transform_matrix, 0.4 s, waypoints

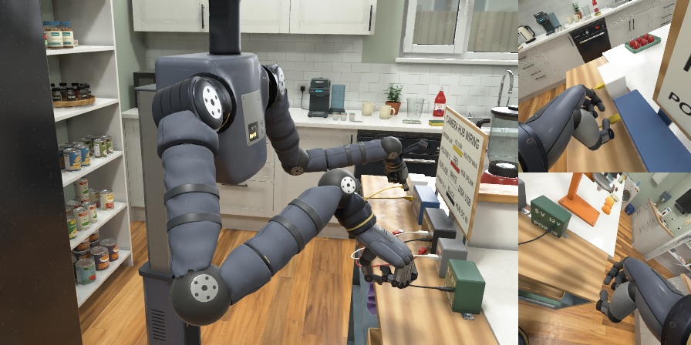R 450 -165 138, 0 0 -100, 100 0 0, 4, tips 18 33 106, 18 61 108, 6 43 74, -10 40 66, -22 39 59. L 477 635 73, 33 7 -94, 12 -99 -3, 7, tips 18 -31 106, 18 -63 108, 6 -43 71, -10 -41 61, -22 -40 55. Base. Camera 452 -962 607, -30 91 -30, 95 32 1
right matrix: 0.004 1.000 0.001 0.450 1.000 -0.004 -0.001 -0.165 -0.001 0.001 -1.000 0.138; gripper: 0.004; thumb: 0.018 0.033 0.106; index: 0.018 0.061 0.108; middle: 0.006 0.043 0.074; ring: -0.010 0.040 0.066; little: -0.022 0.039 0.059
left matrix: 0.934 0.124 0.334 0.477 0.108 -0.992 0.066 0.635 0.340 -0.025 -0.940 0.073; gripper: 0.007; thumb: 0.018 -0.031 0.106; index: 0.018 -0.063 0.108; middle: 0.006 -0.043 0.071; ring: -0.010 -0.041 0.061; little: -0.022 -0.040 0.055
base: 0.000 0.000 0.000

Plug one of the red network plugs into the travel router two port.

right matrix: 0.004 1.000 0.001 0.451 1.000 -0.004 -0.001 -0.165 -0.001 0.001 -1.000 0.138; little: -0.021 0.039 0.059
left matrix: 0.931 0.150 0.332 0.476 0.133 -0.988 0.074 0.625 0.339 -0.025 -0.941 0.077; gripper: 0.010; thumb: 0.017 -0.029 0.106; index: 0.018 -0.065 0.108; middle: 0.006 -0.044 0.074; ring: -0.010 -0.039 0.066; little: -0.021 -0.039 0.059
